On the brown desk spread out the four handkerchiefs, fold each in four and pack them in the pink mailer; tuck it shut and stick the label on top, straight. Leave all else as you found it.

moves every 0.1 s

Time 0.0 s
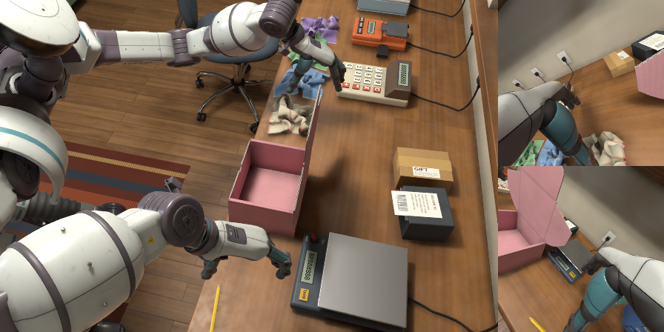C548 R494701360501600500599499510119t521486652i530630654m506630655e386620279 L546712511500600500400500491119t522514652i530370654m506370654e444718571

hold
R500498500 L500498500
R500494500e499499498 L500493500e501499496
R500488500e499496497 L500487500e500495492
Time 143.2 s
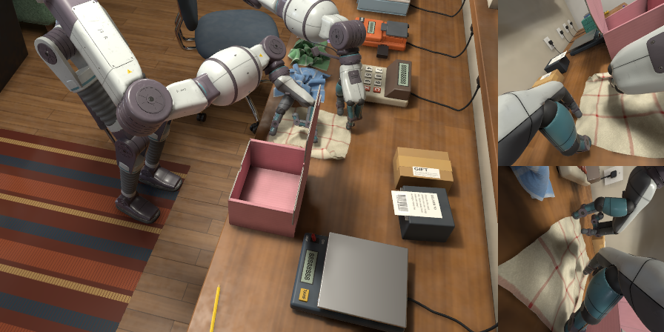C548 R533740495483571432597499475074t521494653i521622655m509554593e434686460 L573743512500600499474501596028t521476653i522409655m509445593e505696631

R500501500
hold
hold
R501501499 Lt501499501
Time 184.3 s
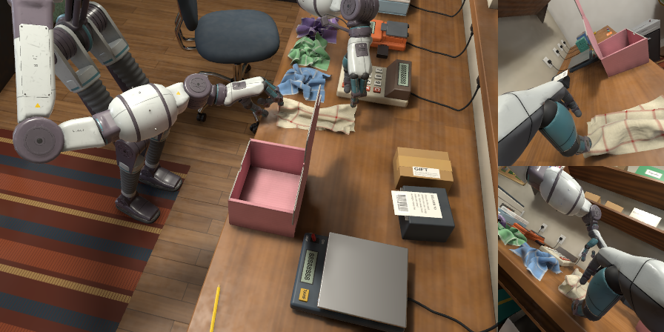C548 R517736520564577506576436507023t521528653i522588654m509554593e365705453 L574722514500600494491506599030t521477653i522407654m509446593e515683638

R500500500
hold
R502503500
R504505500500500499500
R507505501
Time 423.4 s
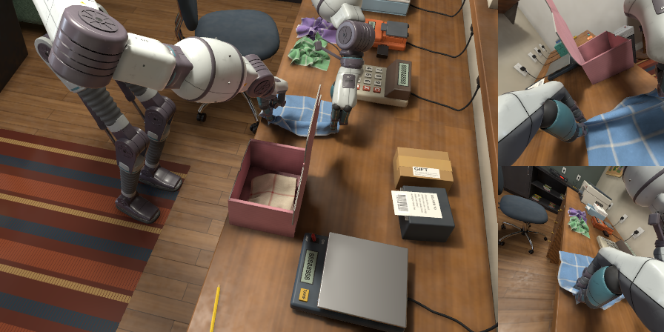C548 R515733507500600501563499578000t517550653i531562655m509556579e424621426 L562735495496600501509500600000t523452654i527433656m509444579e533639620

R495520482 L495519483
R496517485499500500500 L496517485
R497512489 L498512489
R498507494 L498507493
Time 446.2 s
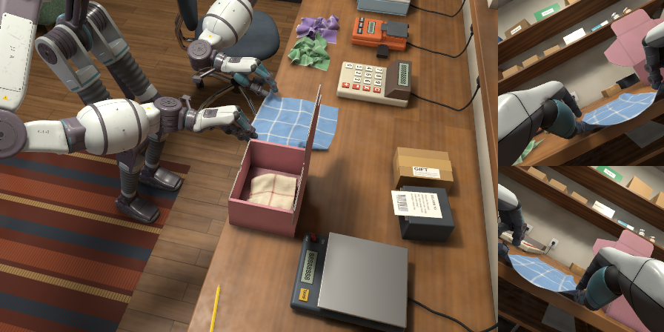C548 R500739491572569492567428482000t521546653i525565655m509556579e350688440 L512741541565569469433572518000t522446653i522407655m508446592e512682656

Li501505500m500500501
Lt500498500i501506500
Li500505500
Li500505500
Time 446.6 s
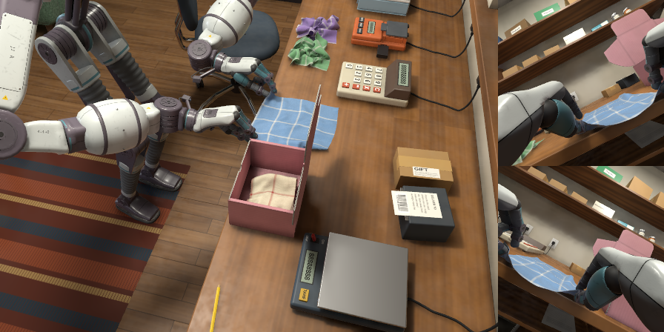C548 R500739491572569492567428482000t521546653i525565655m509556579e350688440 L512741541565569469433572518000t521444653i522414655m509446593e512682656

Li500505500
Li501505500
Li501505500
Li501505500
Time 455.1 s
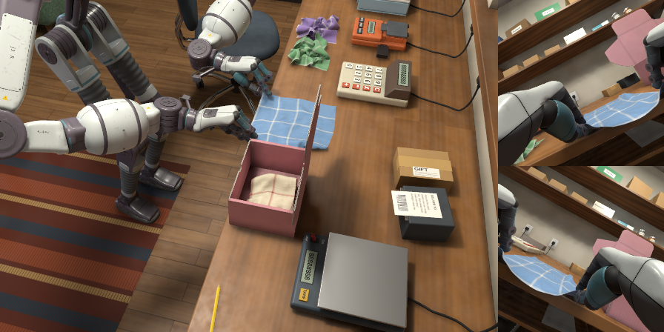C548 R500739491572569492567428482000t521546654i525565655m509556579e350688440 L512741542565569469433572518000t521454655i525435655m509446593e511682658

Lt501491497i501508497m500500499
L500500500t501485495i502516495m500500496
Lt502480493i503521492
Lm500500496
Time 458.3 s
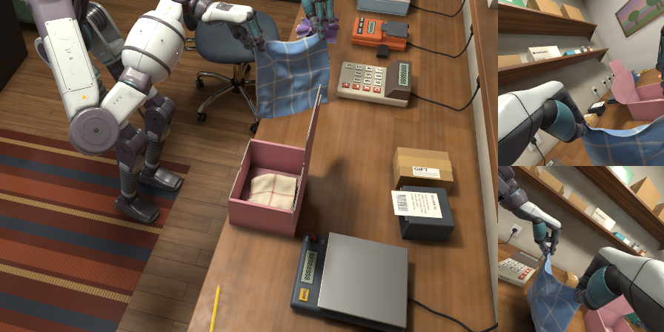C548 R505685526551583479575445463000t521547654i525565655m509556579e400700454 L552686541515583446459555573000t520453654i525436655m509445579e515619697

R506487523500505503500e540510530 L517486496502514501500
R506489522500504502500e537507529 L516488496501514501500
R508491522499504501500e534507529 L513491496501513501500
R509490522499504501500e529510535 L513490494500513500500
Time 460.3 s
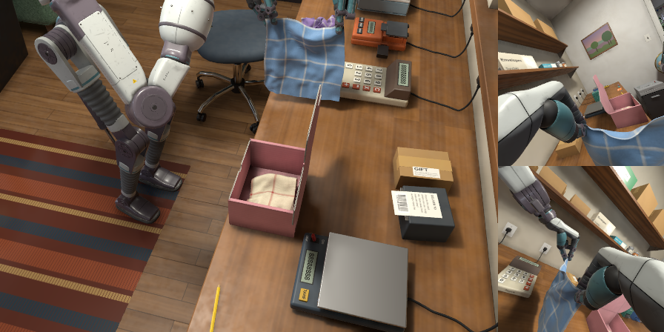C548 R514676546544585471571447454000t521547654i525565655m509556579e428711490 L562678534490584446495553584000t519453654i525436655m509445579e523613682

hold
hold
hold
hold
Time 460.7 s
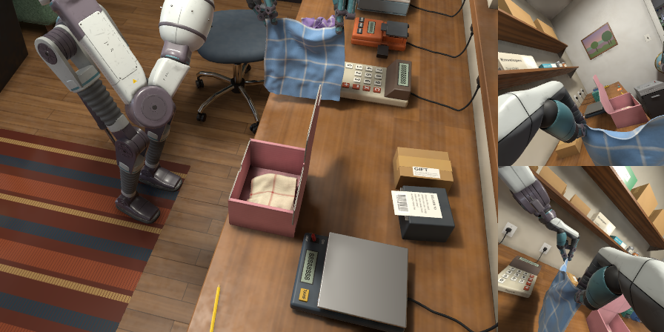C548 R514676546544585471571447454000t521547654i525565655m509556579e428711490 L562678534490584446495553584000t519453654i525436655m509445579e523613682

hold
hold
hold
hold
R500503500 L500503499
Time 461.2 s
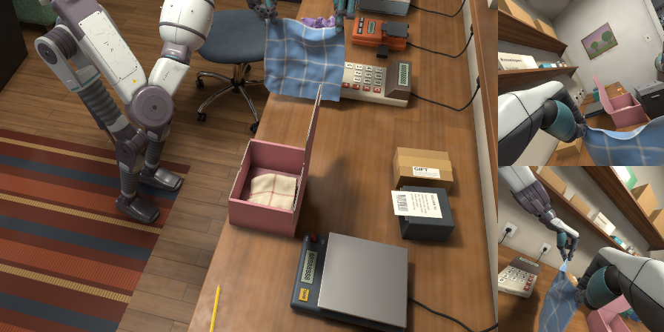C548 R514676546544585471571447454000t521547654i525565655m509556579e428711490 L562678534490584446495553584000t519453654i525436655m509445579e523613682

R499506499 L500506498
R499511497 L500512496501500501500
R498515494 L500516493
R497518490e476511495 L499519489
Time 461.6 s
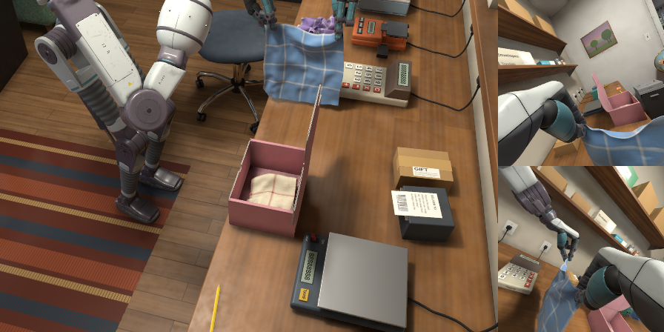C548 R513681544544585471571447454000t521547654i525565655m509556579e424713489 L562683532489584447495553585000t519453654i525436655m509445579e525615680

R496518486e468516500 L498519486
R495517483e463518503 L495517482
R495516480e462517500 L494516480
R495516478e466510492 L494516479
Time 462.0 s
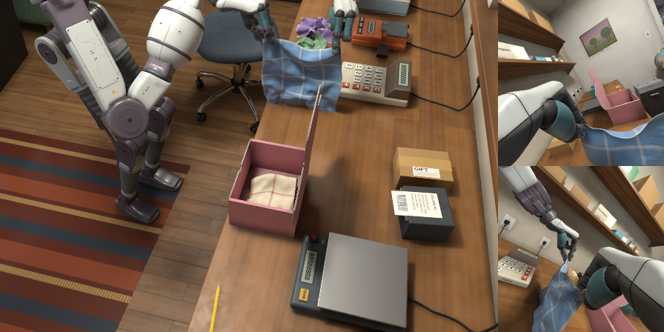C548 R511688537544585471571447454000t521547654i525565655m509556579e410720489 L560690524489584447495553585000t519453654i525436655m509445579e527620674

R495517479e472504485 L495516479
R495516479e475500481 L496516479
R494516479e475498481 L496516480
R494516480e475497481 L495515480
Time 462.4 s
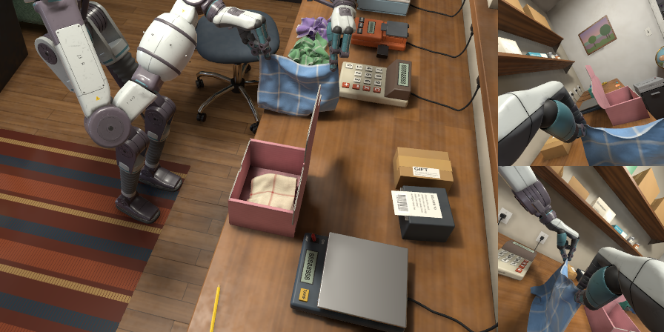C548 R509695528544585471571447454000t521547654i525565655m509556579e399720482 L558697515488584447495553585000t519453654i525436655m509445579e529625666

R494516480e476497482 L495516481
R495516480e477496482 L495517480
R495516480e477495482 L495517480
R495516480e477494483 L495515480
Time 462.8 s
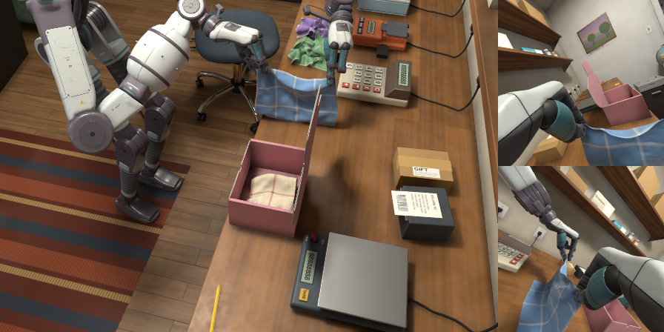C548 R507702520544585471571447454000t521547654i525565655m509556579e389719475 L556704507489584447495553585000t519453654i525436655m509445579e531630659

R494517480e476494484 L495517481
R495516480e477493484 L494516480
R495516480e478493485 L495516481
R496517484e481495488 L496516485
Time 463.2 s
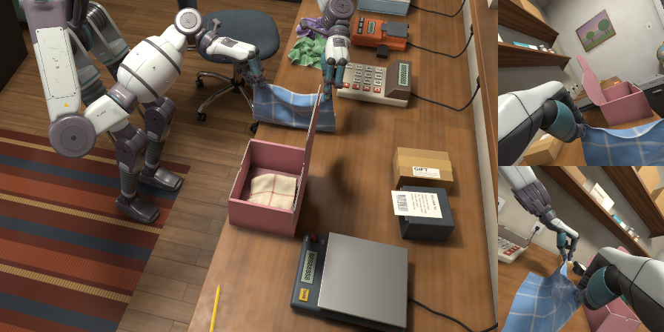C548 R505709511544585471571447454000t521547654i525565655m509556579e379716468 L553711499489584447495553585000t519453654i525436655m509445579e532636651

R497517490e485496492 L498517490
R498513495 L499513495
R499508498 L499508498
L500504499
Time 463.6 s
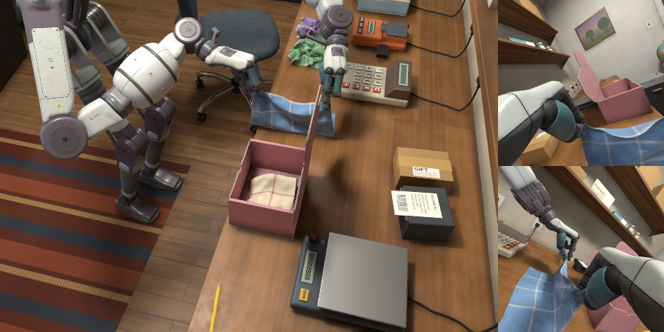C548 R504714509544585471571447454000t521547654i525565655m509556579e374715466 L553716497489584447495553585000t519453654i525436655m509445579e531641648

hold
hold
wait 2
R501502501 L500502501
R501505502 L501504502
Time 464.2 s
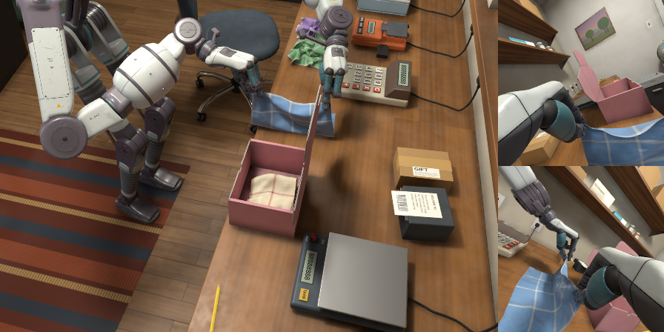C548 R504714509545585471571447454000t521547654i525565655m509556579e374715466 L553716497489584447495553585000t519453654i525436655m509445579e531642648

R502509505 L502508505
R503511509 L503510508
R504511513 L504510512
R505509516 L506508515
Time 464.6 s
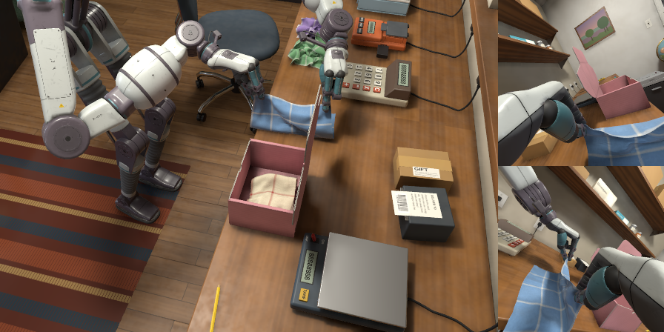C548 R505718512544585471571447454000t521547654i525565655m509556579e375717470 L554720500489584447495553585000t519453654i525436655m509445579e530644650

R506508518e510507512 L507508519
R506507520 L506508520
R506508519 L506508519
R505510518500499500500 L506509517
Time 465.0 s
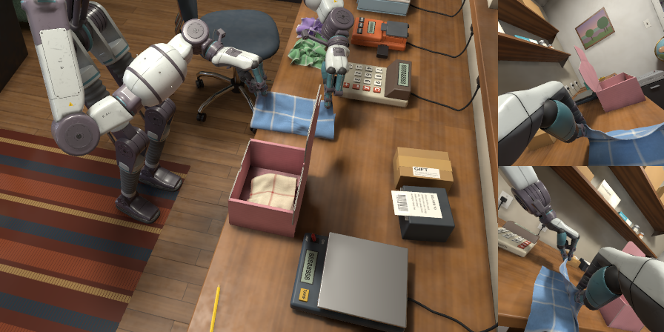C548 R508721520544585471571447454000t521547654i525565655m509556579e379720476 L557723507489584447495553585000t519453654i525436655m509445579e529646655

R505513515 L505513516
R505515513 L505516514
R504517512e503504509 L505518512
R503518511e502504507 L504518511
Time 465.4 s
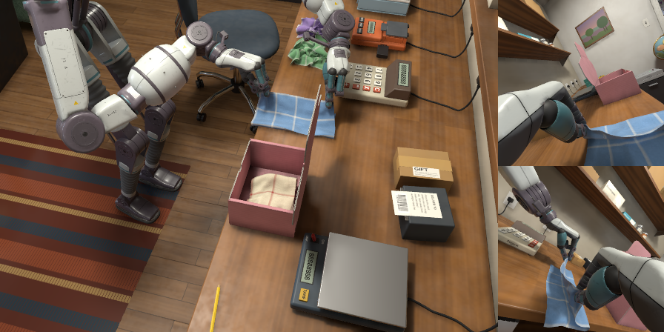C548 R510728526544585471571447454000t521547654i525565655m509556579e380723481 L559729514489584447495553585000t519453654i525436655m509445579e527650658

R503518510e501504507 L504518510
R503519508e499504508 L503519508
R502518506e498502506 L502518505
R501516504e497501504 L502516504
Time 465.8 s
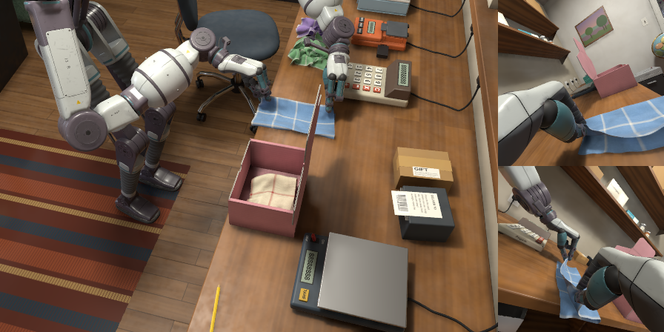C548 R512735530545585471571447454000t521547654i525565655m509556579e380724484 L560737517489584447495553585000t519453654i525436655m509445579e525655659

R500511502e498501502 L501512502
R500507501e499501501 L500507501
hold
L500500500
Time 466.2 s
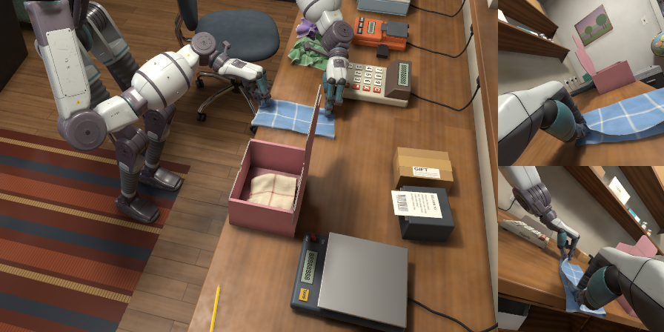C548 R512739530545585471571447454000t521547654i525565655m509556579e380725484 L561740518489584447495553585000t519453654i525436655m509445579e524658658

L500500500
hold
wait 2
R502500499t502516494i503484494m500500501 L500499498t504482494i503517494m500500501
R503500498t501511497i501491497m500499506 L500499496t503487496i502510496m500501506
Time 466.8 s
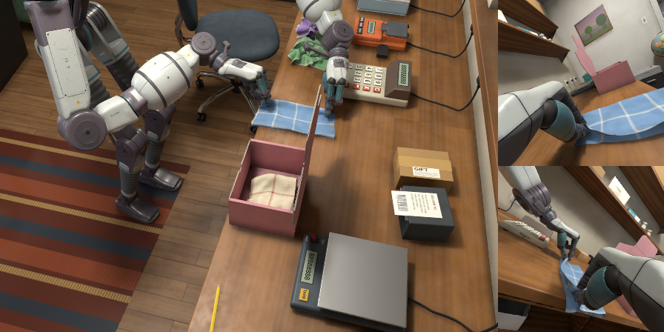C548 R512739530545585471571447454000t522546654i526565655m509556579e380725484 L561740517489584447495553585000t519453654i526436655m509445579e524658658

R504498501t500501499i499503499m500499511 L501499499t502496499i499499500m500499509
R503498505t500495500i498511500m500501509 L501499503t502503499i498492500m500501511
R501498509t501489500i498514499m500500507 L501498508t502508499i497488499m500501508
R499499510t500498500i499504500m500499505 L501498510t502501500i498496500
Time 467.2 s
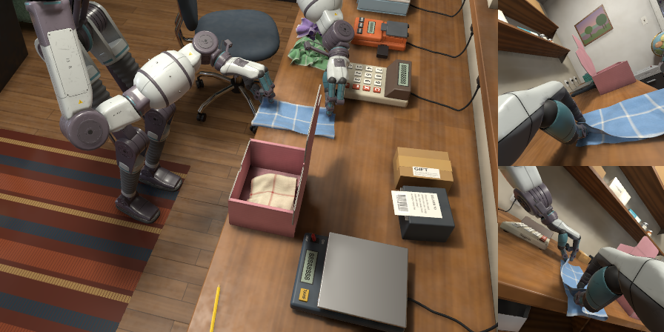C548 R513738532545585471571447454003t522542653i524575655m509555590e381725486 L561740518489584447495553585000t521455653i524429655m509446591e524657659

R498499509t500499500i499500500m500499503 L501499510t500501500i499498500
R498499508t500498500i500501500 L501499510t500502500i500499500
R497498509t500493500i499506500 L501499509t500507500i499494500
R497497509t500491500i499509500e503501504 L501497509t500510500i499491500
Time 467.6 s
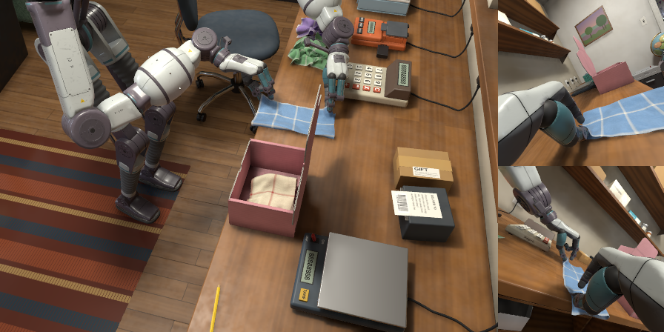C548 R512738536545585471571447454007t522538653i523578655m509554593e381726489 L561739522489584447495553585003t521459653i524425655m509446593e524656662

R496497509t500492500i499509500 L500497508t500511500i499490500
R496497508 L500497508t500508500i499492500
R496498506t500497500 L500497507
R497498504 L500497505
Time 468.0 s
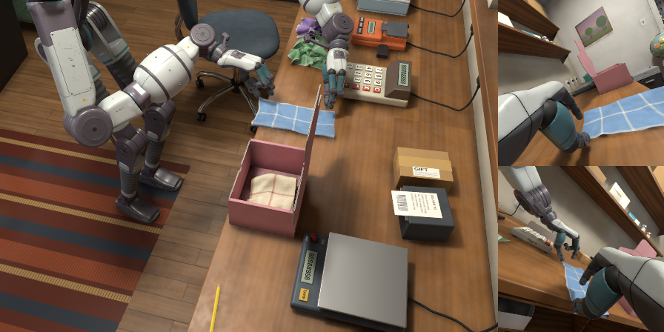C548 R511736539545585471571447454019t521531653i523586655m509554593e382727490 L562738526489584447495553585019t521469653i523415655m509446593e523655665

hold
R500500501
hold
hold
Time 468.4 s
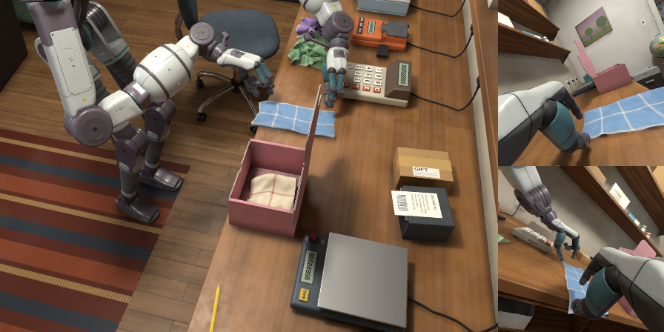C548 R510736540545585471571447454020t521530653i522587655m509554593e382727491 L561737526489584447495553585019t521470653i523414655m509446593e523655666

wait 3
R500499499 L500499501
R499499497500499500500t500496500i499503500 L500496502500499500500t500503500i499497500
R497498494501497499500t500494500i499506500 L499491504500497500500t500506500i499494500
R495497487502494498500 L497484506500493499500
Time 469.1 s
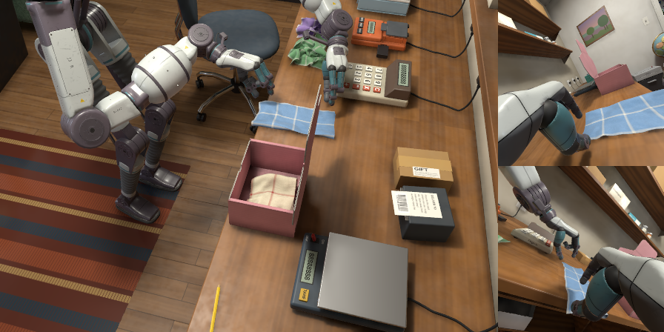C548 R510736538546585473572447456026t521526653i522591655m509554593e381727489 L561735527490584447492553585025t521474653i522410655m509446593e523653667

R493496481503491497500t500499500i500500499e481484462 L494478508500490499500
R491497477504489496500t500498500i500501500e477478453 L490477508500487500500
R491500474504488496500 L485479506499486501500
R491504472504489496500 L479484505498485501500
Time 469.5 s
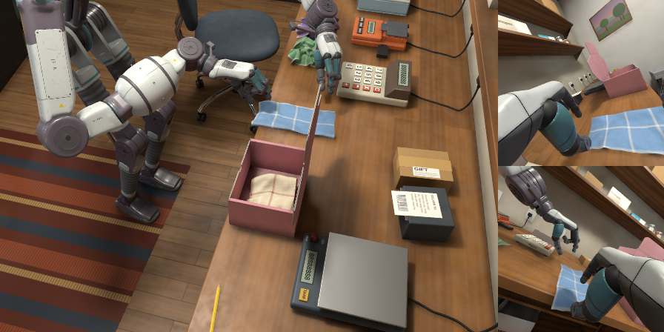C548 R506735528554583485576445465029t521524653i522592655m509554593e371718471 L557726530501584445476553581028t521476653i522408655m509446593e519650679

R492506472505489495500 L476487506498485501500
R492508475505489496500 L473491507498485502500
R494508478504490496500e478473468 L471494507498486502500
R496507483503492496500e484479477 L470499506497486502500
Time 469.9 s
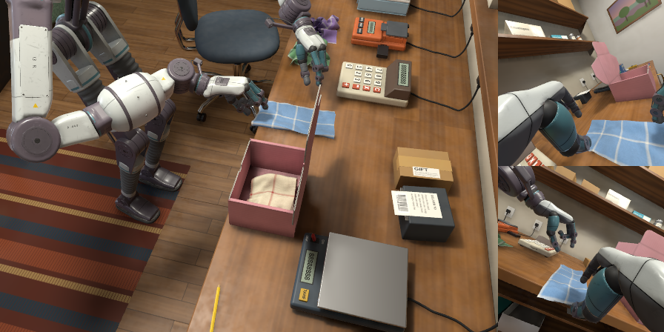C548 R504738519560580498577442473029t521523653i522592655m509554593e360707457 L546722533510583445458554573028t521476653i522408655m509446593e510658690

R497506488502493496500 L471501506496485502500
R498506492502494497500 L470504504496485502500
R499505492502495497500 L469505502496486502500
R499506494502496497500 L468508501496486502500e472536502
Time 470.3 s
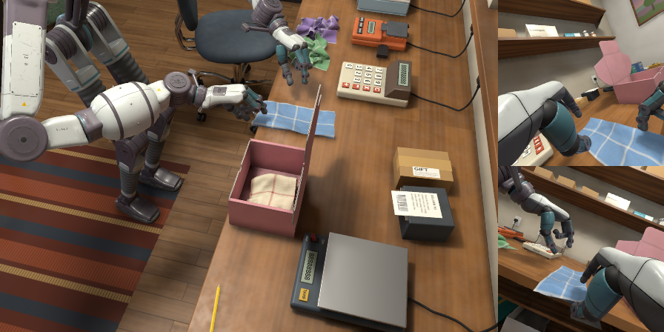C548 R503740516564577505576439478029t521523653i522592655m509554593e355702452 L534723535519580444442555559028t521476653i522408655m509446593e498674695

R499506495502496497500 L468509500496486502500e473535499
R500506497501497497500 L468511499495486502500t500501500e471536496
R501506498500498497500 L468513499495487501500e469537494
R501506500500499497500 L466518499495489499500e466538493
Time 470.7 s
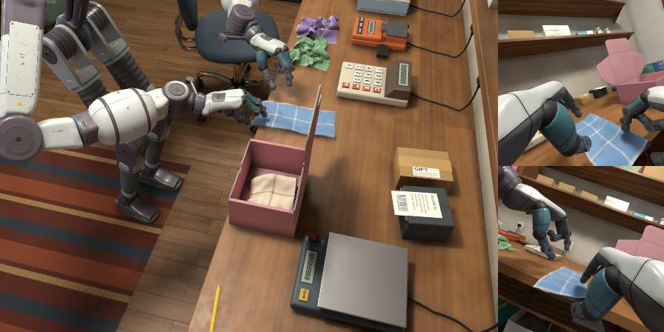C548 R503742515567574509574436480029t521523653i522592655m509554593e352701452 L521728536528577443430557543029t521476653i522408655m509446593e486688694

R501507500499499497500 L465522499495490498500
R502507500499500496500 L468526498495490498500
R503507499499500496500 L473528496496490498500
R503508499499500496500 L482530495496491496500e465532484
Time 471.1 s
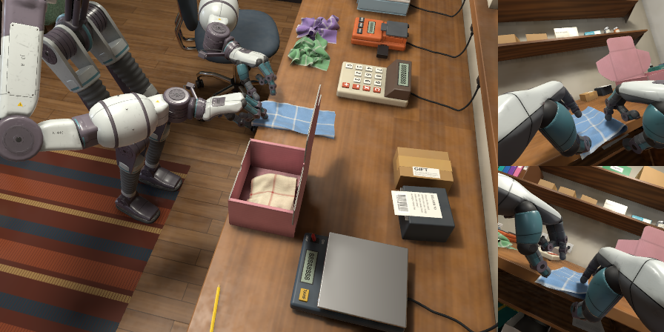C548 R504745514570571508571432482030t521523653i522592655m509554593e350705455 L509738535538572442426561529029t521476653i522408655m509446593e469704691

R504508500499500496500 L491529494496491494500e470527482
R504508500499500496500 L498527494496493492500e476522483
R503507499 L502524495497495492500
R501505500500500499500 L504518497498498494500
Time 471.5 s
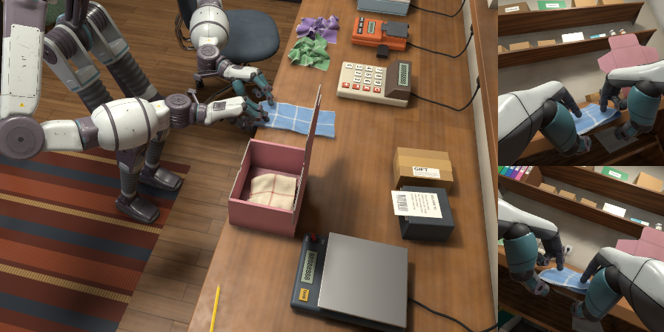C548 R506748514573568507568428482030t521523653i522592655m509554593e349708460 L509748533550565443431570519029t521476653i522408655m509446593e459713684

R501501500 L504511499499500496500
L502505500500500498500
L501502500
R500500499
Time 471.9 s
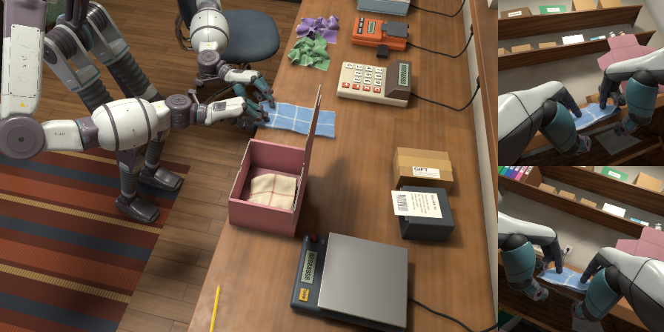C548 R506748514574567507567428482030t521523653i522592655m509554593e349708460 L510750533552563442433572518029t521476653i522408655m509446593e458715683

hold
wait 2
L500501500
R500501500 L500502500
R500502500
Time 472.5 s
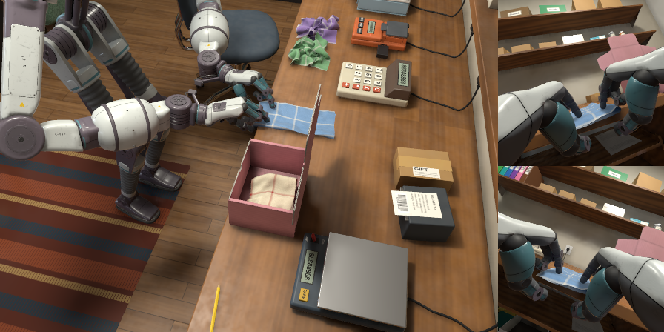C548 R506748514574567507567428482030t521523653i522592655m509554593e349708460 L510750533552563442433572518029t521476653i522408655m509446593e458715683

R500500500 L500500500i500499499
hold
hold
hold
hold
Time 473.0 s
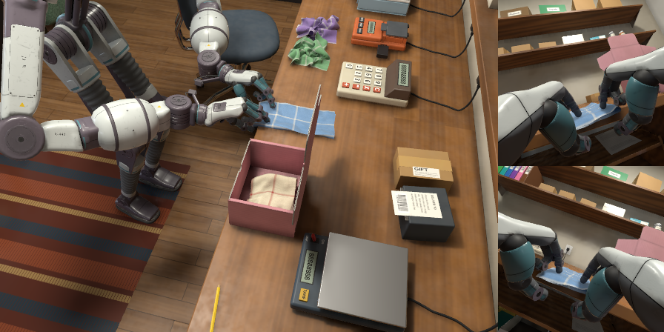C548 R506748514574567507567428482030t521523653i522592655m509554593e349708460 L510750533552563443433572518029t521476653i522407654m509446593e458715683

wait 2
R500501500
hold
R500502500
R500502500
